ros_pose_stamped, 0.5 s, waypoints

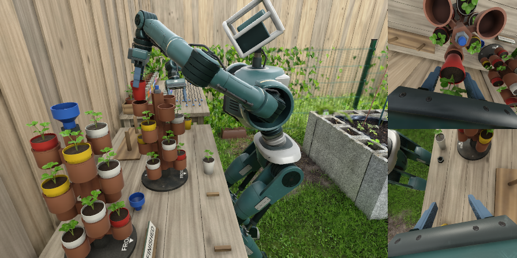R 375 -259 240, -15 48 -87, 95 31 1, 74. L 512 117 433, 26 -1 -96, 1 100 0, 55. Base. Camera 341 955 611, -4 -91 -41, -100 5 -2
right_pose: {position: {x: 0.3750, y: -0.2589, z: 0.2397}, orientation: {x: -0.566, y: -0.783, z: -0.155, w: 0.206}}
right_gripper: {position: 0.0739}
left_pose: {position: {x: 0.5115, y: 0.1166, z: 0.4330}, orientation: {x: 0.003, y: 0.991, z: -0.003, w: 0.133}}
left_gripper: {position: 0.0551}
base: {forward: 0.0000, left: 0.0000, turn_left: 0.000}

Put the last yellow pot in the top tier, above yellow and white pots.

right_pose: {position: {x: 0.3270, y: -0.4007, z: 0.1233}, orientation: {x: -0.603, y: -0.782, z: -0.098, w: 0.124}}
left_pose: {position: {x: 0.5119, y: 0.1173, z: 0.4282}, orientation: {x: 0.003, y: 0.991, z: -0.004, w: 0.132}}
left_gripper: {position: 0.0523}
base: {forward: -0.0002, left: 0.0001, turn_left: 0.000}
